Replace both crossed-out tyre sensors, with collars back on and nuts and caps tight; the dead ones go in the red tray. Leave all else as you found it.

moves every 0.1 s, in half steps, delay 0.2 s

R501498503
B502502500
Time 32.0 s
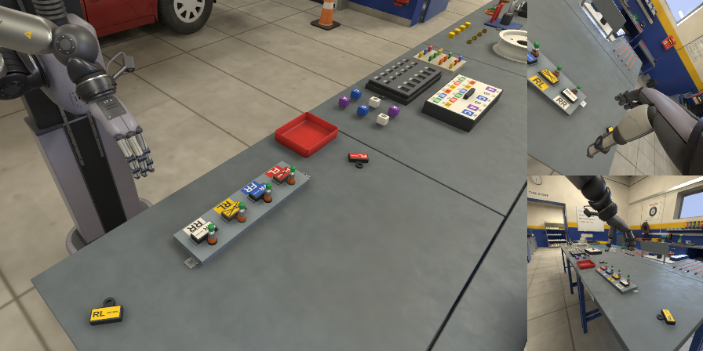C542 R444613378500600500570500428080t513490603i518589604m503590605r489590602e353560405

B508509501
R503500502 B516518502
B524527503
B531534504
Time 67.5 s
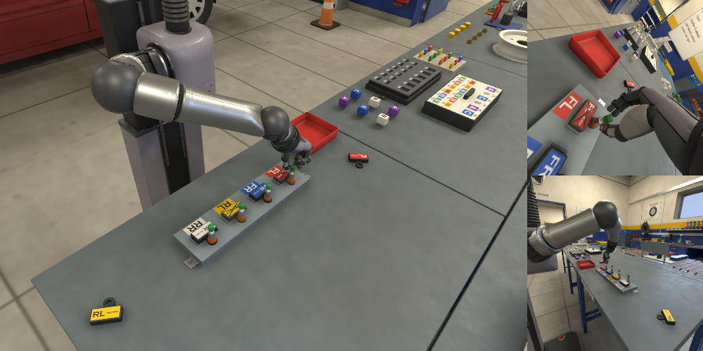C542 R525653421500600500578500562021t513523604i520556605m506556605r492534555e440584391

hold
Rt500504500i500495500m500496500
R501498503499498502500m500495500
Rt500504500i500494500m500495500
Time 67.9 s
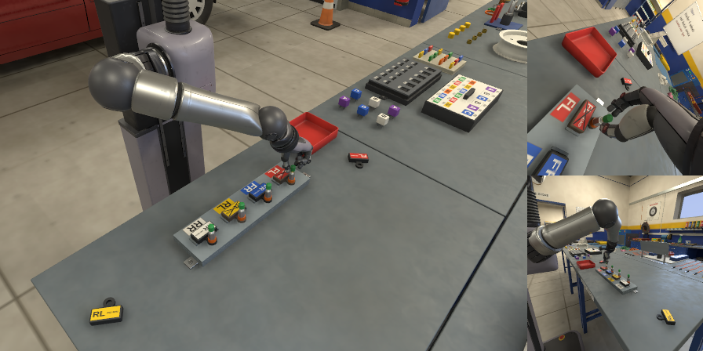C542 R525653421500600501578499562017t513524604i520554606m506555605r492534555e440584391

R501500503499496502500t500504500i500494500m500495500
R501500503500496500500t500504500i500494500m500495500
R501500503500494500500t500504500i500494500m500495500
R501498503500492500500t500499500m500495500
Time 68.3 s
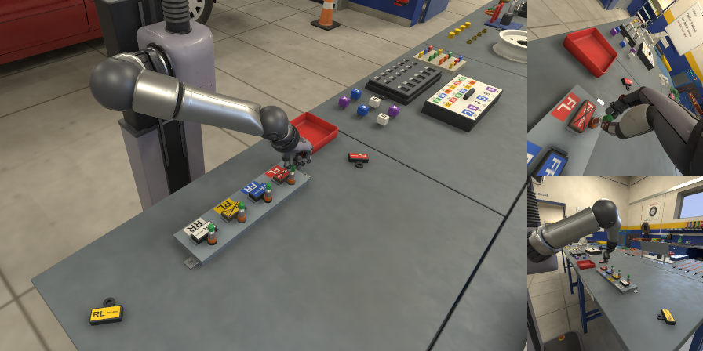C542 R525653421500600500577500564008t513527605i520548606m506549605r492534555e440584391

R501498503500484500500t500503499i500497499m499499499
R502500501498450499500t501508497i499496498m499498498r500500499
R502500501498412499500t501513496i499496498m499497498r500500497
R502500501500382500500m500496498
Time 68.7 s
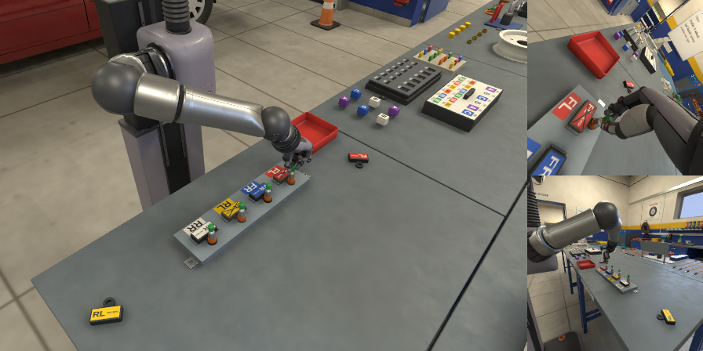C542 R525653421500600500564501577006t513528604i520546606m505548605r492534555e441587390

R501498503502372501500t500510497i499495498
R501498503502368501500t500508498r500500498
R501498503500368500500r500500498
R501498503500368500500r500500498
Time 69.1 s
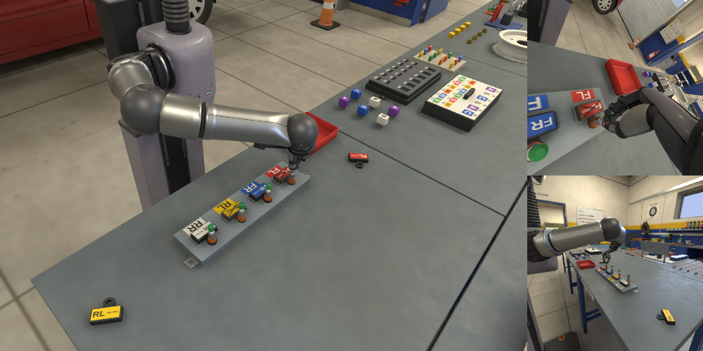C542 R525653421500600500503500600004t513530604i520546606m505547605r492534552e455597392

R499498504500368500500
R498500503500368500500t500509497r500500498
R499500504499368502500e564490566
R501498503497370501500e553462568
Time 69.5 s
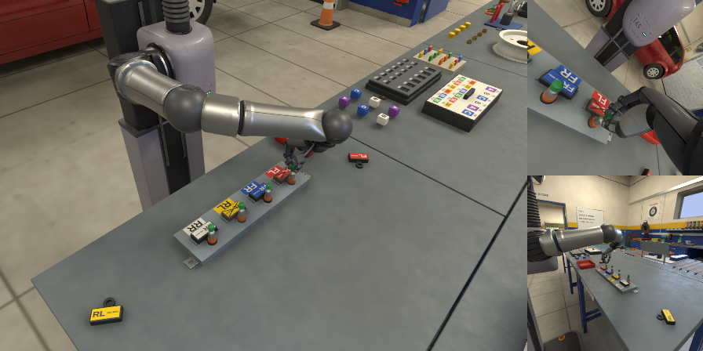C542 R525653421500600501424500565004t513529604i520546605m505547605r492534550e471601402

R501498503497370501500r500501498e539440568
R499498502497368501500e522426564
R498500499497368501500e508422556
R498500499497368501500
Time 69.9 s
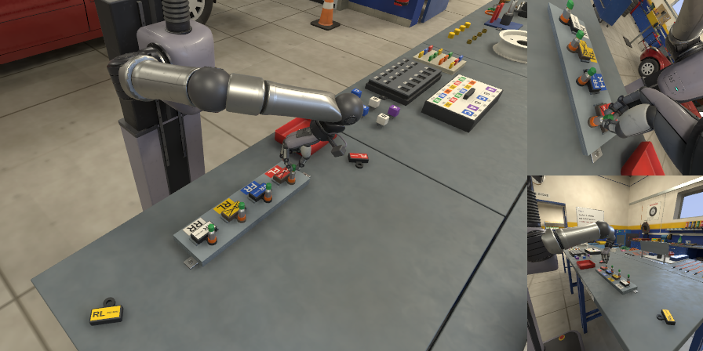C542 R525653421500600501400500491004t513530604i520546605m505547605r492534548e478593413

R498500499500368500500i498494498r500501499
R498500499500368500500
R500498500500368500500
R499498502500370500500
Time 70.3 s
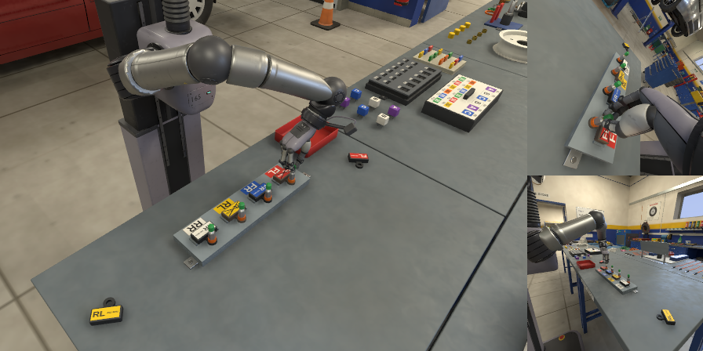C542 R525653421500600500429500429004t513530604i520546606m505547605r492535547e476582417

R499498502500370500500
R499500502500370500500
R499500502500370500500
R499500502500370500500
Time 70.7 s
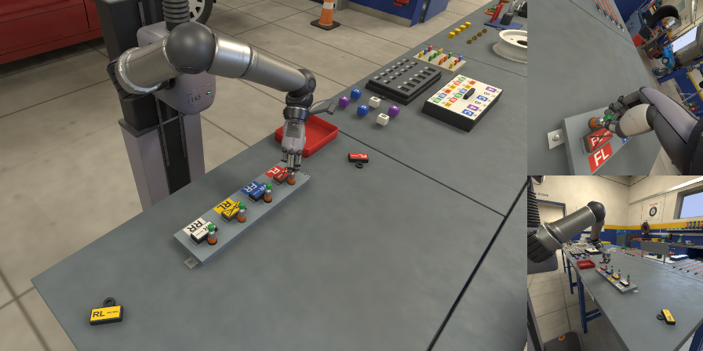C542 R525653421500600500501500400004t513530604i520546606m505547605r492536547e466575411

R499500502500370500500
R499500502500370500500
R499498502500376500500
R501496503500412500500
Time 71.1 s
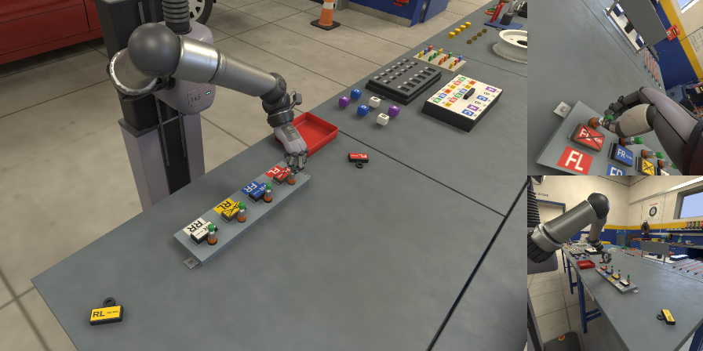C542 R525653421500600500572501431004t513529604i520546606m505547605r492536547e451575401

R501494503
R502492504
R502492504
hold
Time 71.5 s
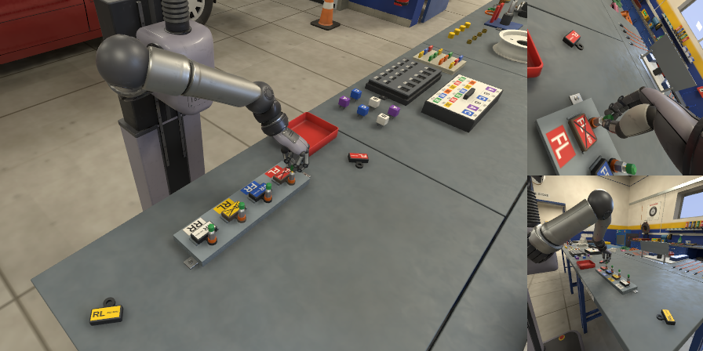C542 R525653421499600500593501463004t513529604i520546606m505547605r492536547e443576396

R500496500
Rt499506498i499496498m500498499r500501500
Rr500500501
hold
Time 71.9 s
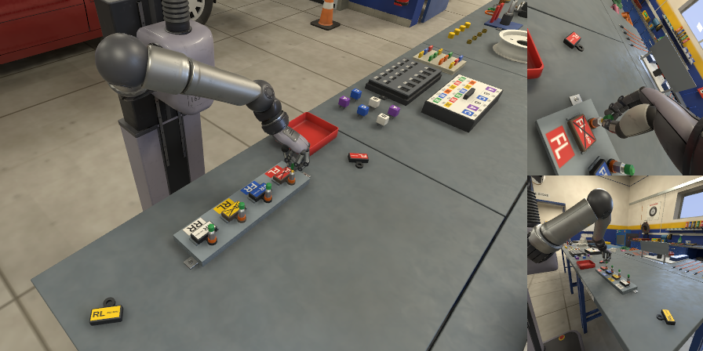C542 R525652421499600500593501463005t512529604i520546605m505548605r492536547e443576397

R501496503
R498482506
R493464510498506499500
R475460526500538500500
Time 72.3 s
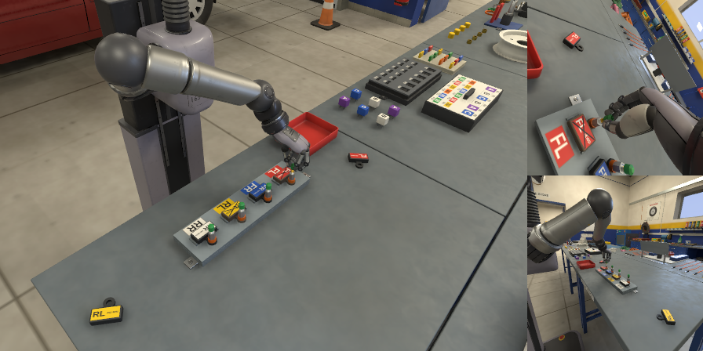C542 R525651421499600500593501463005t512529604i520546605m505548605r492536548e442576397

R455464544500576500500
R435478562500604500500
R424490572497616501500t500507498m500496499
R421512572497622501500t500508498i499495499
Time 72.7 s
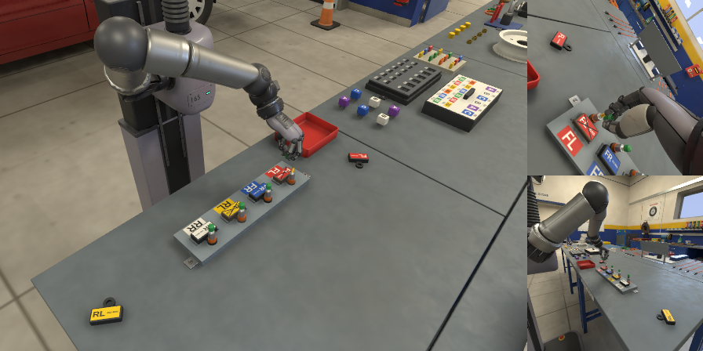C542 R518645427500600501574501432005t512529604i520546605m505548605r492536548e445568404

R429532565497624501500t501509497i499495498m500495498
R447552549499624502500r500501499
R467564531499622502500
R484570516499616502500
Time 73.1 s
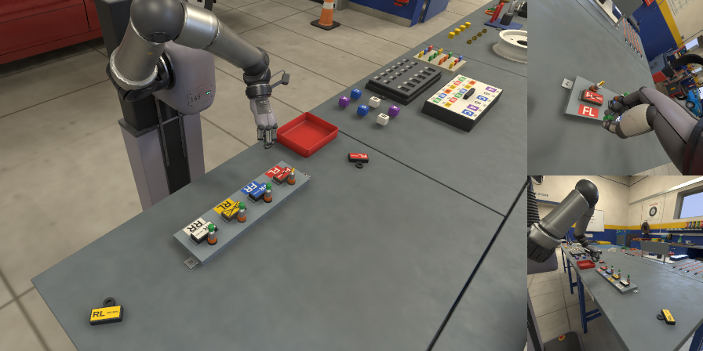C542 R506649438500600500509500400005t512529604i520546605m505547605r492536547e459563418

R494570505499602502500
R499568502500568500500
R499562502
R499550502
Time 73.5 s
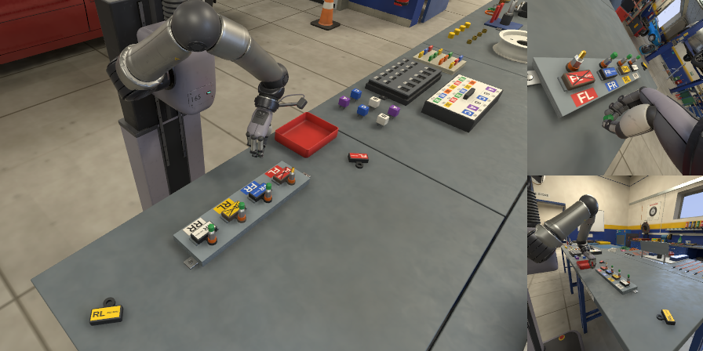C542 R504662440499600500449500414005t512529604i520546605m506547605r492536547e472572423

R499534502t501507498i499496499m500496498
R499518502t500506498m500497498r500500501
R500508500
Rr500499501
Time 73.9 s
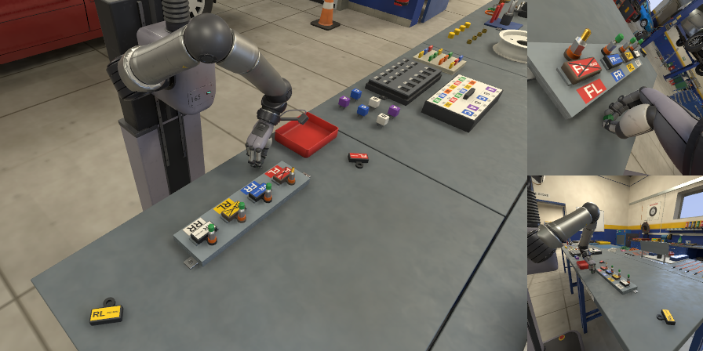C542 R504669440500600500446500416005t512529604i520546605m506547605r492536547e476576423

hold
hold
Rt500503499i500498499m500499499
R500498500500498500500t501500500i500501500m500499500r500501500
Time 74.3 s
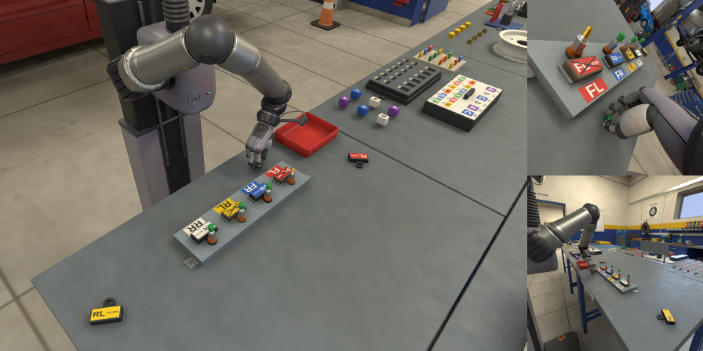C542 R504669440500600500446500416005t512529604i520546605m506548605r492536548e476576423

R500498500500500500500t500499500i500502500m500502500
Rt500497500i500503500m500503500
Rt499496500i500504500m500504500
R499496502t500492500i500510500m500509500r500499502
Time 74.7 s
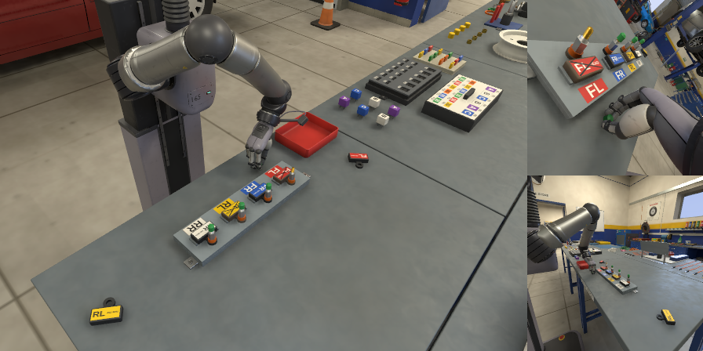C542 R504669440500600500446500416009t512527604i520548605m506549605r492536548e476576423

R499480502t500494500i500510500r500498504
R499460502500506500500m500506500r500498506
R500448500500534500500
R500444500498568499500r500499503
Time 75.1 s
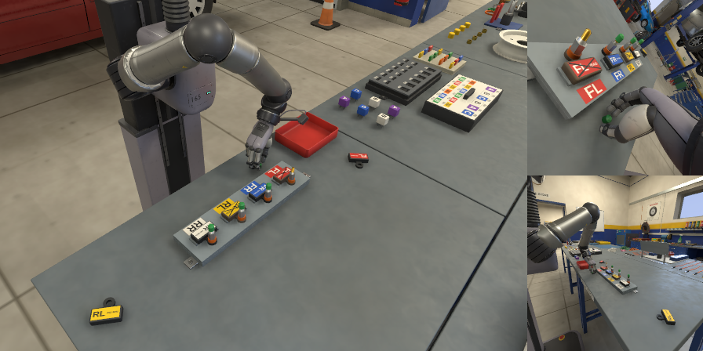C542 R504666440500600500445500416025t512520604i520558605m506558605r492535551e475575423

R502446501499596502500r500500502e488492492
R502448501499612502500
R503448499500618500500r500500501
R508448496500620500500
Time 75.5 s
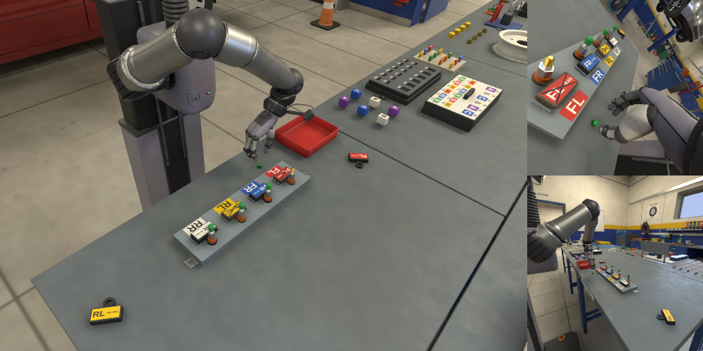C542 R504656440500600500408500461026t512520604i520559605m506559605r492534555e472573421

R516450487500620500500e472512449
R527454478500620500500e468534430
R538464466500620500500e465558413
R547474457500620500500e463576409
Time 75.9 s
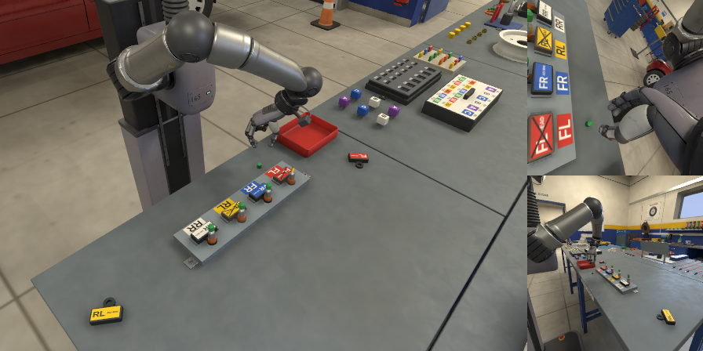C542 R507648438500600500403501524026t512520604i520559605m506559605r492534555e467574413

R551486450502620501500e461582415
R555496448502620501500e459582426
R554502450500620500500e455562442
R552508453499620502500e450538456
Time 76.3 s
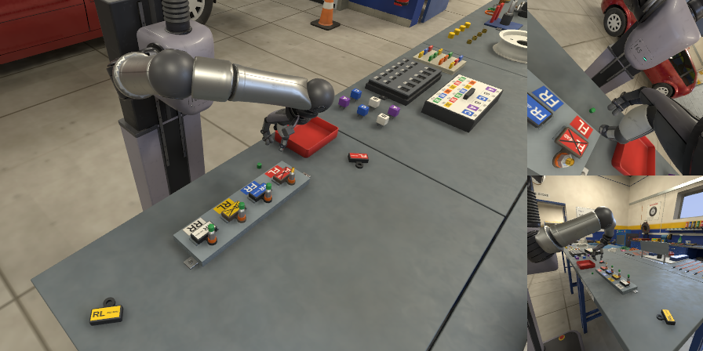C542 R517645429500600500451500587026t512520604i520559605m506559605r492534555e460588399

R544516460499620502500e444526462
R536526469500622500500e436512466
R522534481498622499500
R510540492498618499500
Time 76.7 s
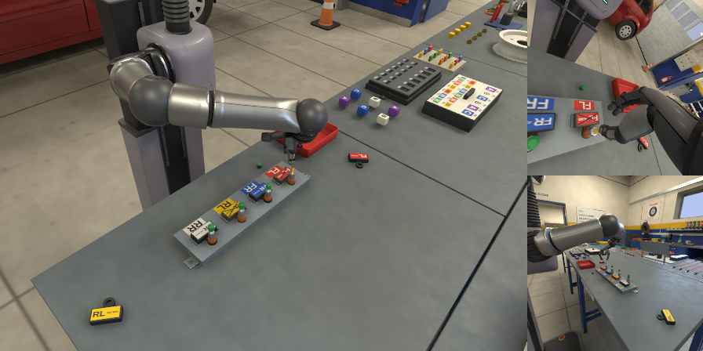C542 R524648422499600500513500599026t512520604i520559605m506559605r492534555e451593391

R502540501501608498500
R499540504501594498500
R501536503501562498500
R502530504
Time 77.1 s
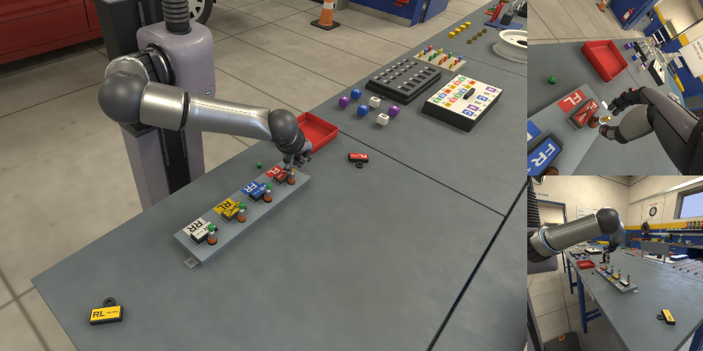C542 R525655421499600500572501569026t512520604i520559605m506559605r492534555e441587390

R502520504
R501510503500502500500
hold
hold
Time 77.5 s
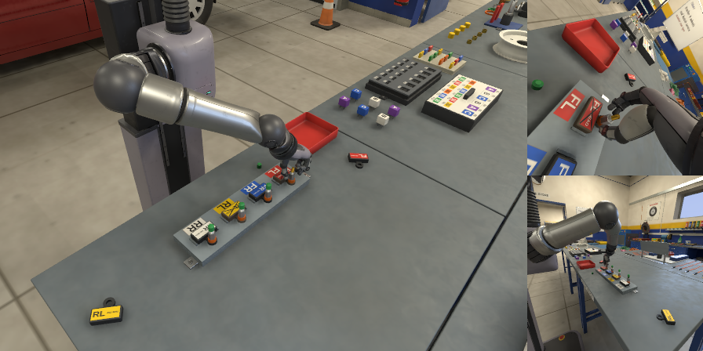C542 R525660421500600500581500559026t512520604i520559605m506559605r492534555e442585391

hold
R502498501t500504500i500496500m500497500
Ri500495500m500496500
Rt500504500i500495500m500496500
Rt500504500i500495500m500496500
